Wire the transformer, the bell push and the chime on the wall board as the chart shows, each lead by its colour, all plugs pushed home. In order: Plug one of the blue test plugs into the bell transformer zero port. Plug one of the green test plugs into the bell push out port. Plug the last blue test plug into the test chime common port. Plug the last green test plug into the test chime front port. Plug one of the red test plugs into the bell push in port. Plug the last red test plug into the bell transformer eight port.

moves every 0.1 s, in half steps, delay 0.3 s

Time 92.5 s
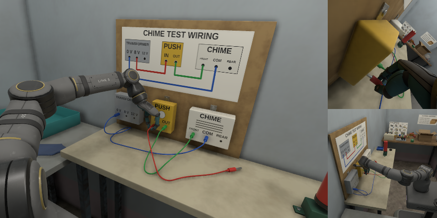C519 R495573407501600509588503452006t511529603i517548606m503547603e422534352

Rt504526488i500479490m500492496
hold
hold
R503498505505498497500t505529486i499476489m500491496
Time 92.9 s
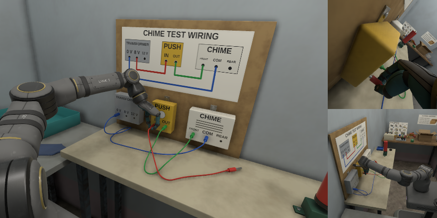C519 R496573409502599511588504452006t512529603i517548606m504547604e422535353

R504498507509498496500t505530485i499476488
R506498510512500493500i499475488
R506500514514500494500t505531485m500490495
R508500517512500493500
R507500519512498495500
R511500522
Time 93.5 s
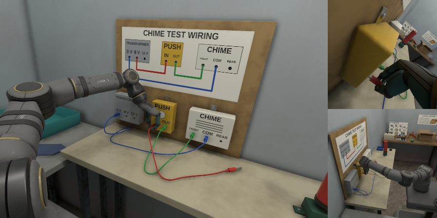C519 R496573409503599515588504453006t511529603i518548606m504547605e421535352

R511500526
R510500524
R509500519
hold
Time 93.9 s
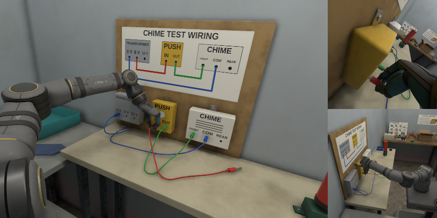C519 R496573410506598520588504452005t510529604i517548606m504547604e419536352

hold
hold
R504500507t505524489i499480491m500492496
R501500502t502509498i500493498m500497499
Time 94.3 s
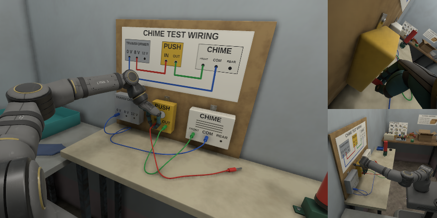C519 R497573412506598520588504452005t510529604i517548606m504546604e421536352

R502500501t500499500i500501500m500501500
R502498501t500499500i500501500m500501500
R501490498t500499500i500502500m500502500
R498480493500498500500t500498500i500502500m500503500
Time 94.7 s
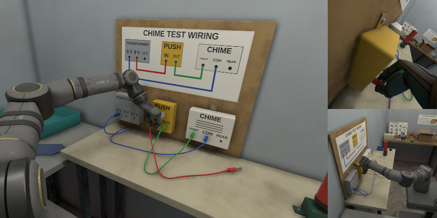C519 R497573411506598521588504453007t510528604i517549607m504547605e420536352

R494468484498494501500t500495500i500506499m500506500
R491460473495490505500t502492500i500509499m500510500
R485460458490482508500t502495500i500507499m500508500
R479462447487474511500i500503499m500504500e471464469
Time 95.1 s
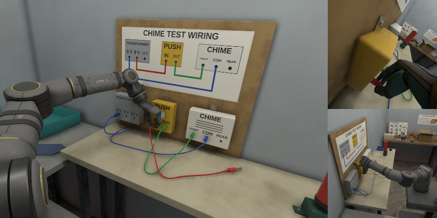C519 R497571411506598521588504453012t510526604i517552607m504550605e419535352

R475470439482468514500t501500500
R476476437480464513500
R477482442480464513500
R479486447481468509500m499500500
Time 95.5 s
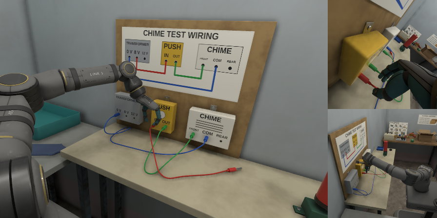C519 R494565404500599516593506463025t512520604i517558605m504558605e416530348

R487492465486478506500t501500500
hold
hold
R502500499
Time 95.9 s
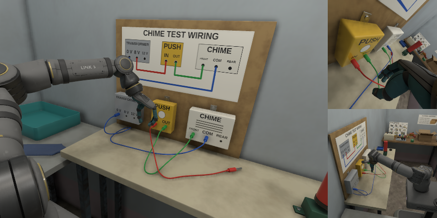C519 R489562394492600504598509481025t512521604i517558605m504558605e411523341

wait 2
B500496500
B501485500
B502469500
R507500498 B503454500
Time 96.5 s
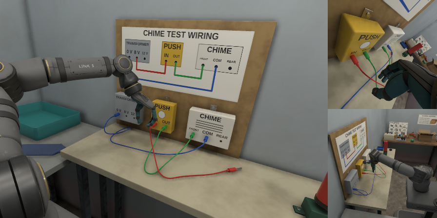C519 R489561393491600502598509484025t513520604i517558605m503558605e411522340

B504444501
B504440501
B504443501
B503452500
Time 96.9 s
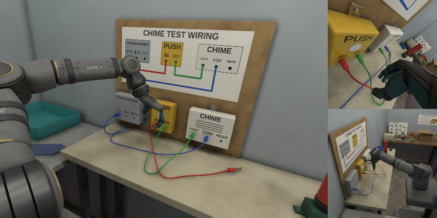C519 R498561389491600501598509483025t513520604i517558605m503558605e421522336

B503466500
B502483500
hold
hold
